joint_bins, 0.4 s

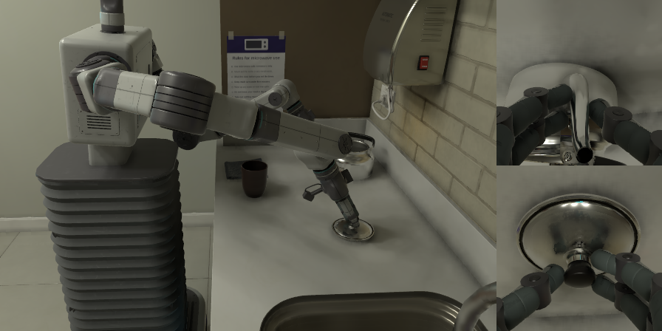R joints 107 54 -124 86 -101 42 131, 661 -330 43, 50 0 -87, 0 100 0, 20, tips 0 -20 146, 12 17 147, -12 17 147. L joints 29 -3 -21 98 7 -82 -90, 675 96 68, 59 -26 -77, 41 91 0, 13, tips 0 15 145, 12 -13 147, -12 -16 146. Torso joints 291. Camera 336 -1253 620, 5 91 -42, 100 -6 0

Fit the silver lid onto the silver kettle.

130 128 129 129 130 131 127 34 128 128 128 128 125 128 128 131 128 128 128 128 128 128 128 128 18 128 130 128 128 126 128 128 132 128 128
